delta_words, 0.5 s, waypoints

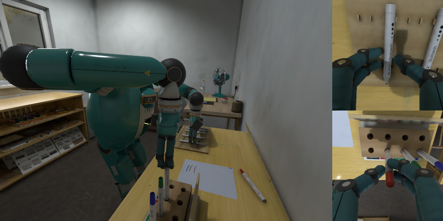R 8 252 354, -1 100 -4, -24 -4 -97, 4, tips 0 -12 145, 12 7 146, -12 12 147. L 156 393 752, 0 100 1, 33 -1 95, 20, tips 0 19 146, 12 -18 146, -12 -18 147. Base. Camera 428, 0 28 96, 100 -1 0

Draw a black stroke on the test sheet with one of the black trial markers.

R right 1 down 7 tipaway 0 close 4t500503499i500498499m500496499 L down 11 tipaway 0 open 1t500501500i500500500m500500500
